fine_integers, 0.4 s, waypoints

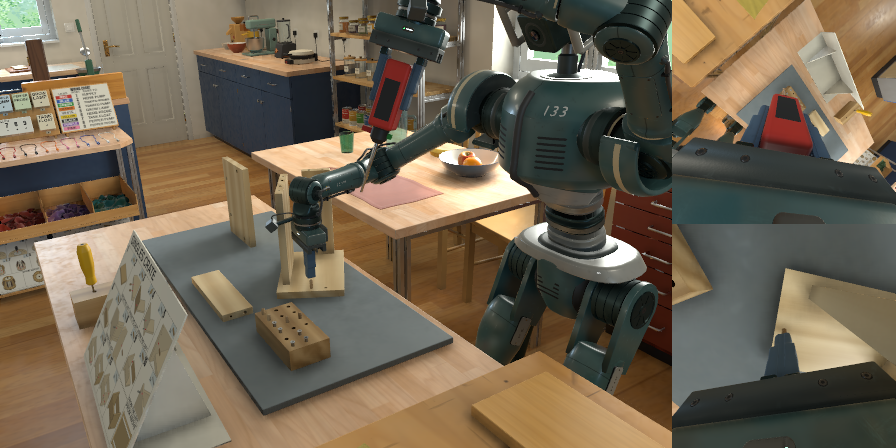R 463 -348 78, 1 0 -100, -10 -100 0, 0. L 489 49 555, 34 -8 -94, 58 -76 28, 42. Base. Camera 1048 878 737, -44 -82 -37, -87 49 -5
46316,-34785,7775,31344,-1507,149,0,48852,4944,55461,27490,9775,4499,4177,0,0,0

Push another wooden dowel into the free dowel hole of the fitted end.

46276,-34871,6571,31333,-1515,142,5,48803,4932,55550,27481,9773,4510,3191,-1,-3,0
